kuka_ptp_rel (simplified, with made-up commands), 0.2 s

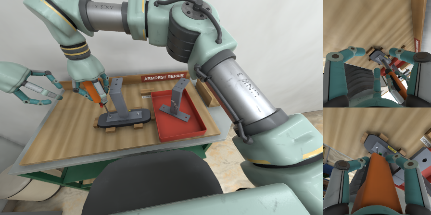R joints 113 -12 -90 68 -104 112 -51, 440 169 1035, 1 3 -100, 10 -99 -3, 41, tips 0 -28 145, 29 14 146, -22 12 146. L joints 86 68 -60 99 -109 112 -11, 480 343 1027, 20 -43 -88, 96 -10 27, 62, tips 0 39 141, 33 -20 141, -34 -20 141. Torso joints 284. Base. Head -8 48. Camera 103 -8 1317, 66 -10 -75, -15 -99 0

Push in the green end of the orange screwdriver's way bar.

R: PTP_REL {A1 0.00, A2 -0.10, A3 -0.04, A4 -0.16, A5 0.00, A6 0.03, A7 -0.08}
R: GRIP(26.4)
L: PTP_REL {A1 -0.03, A2 0.03, A3 -0.01, A4 -0.08, A5 0.03, A6 -0.02, A7 -0.10}
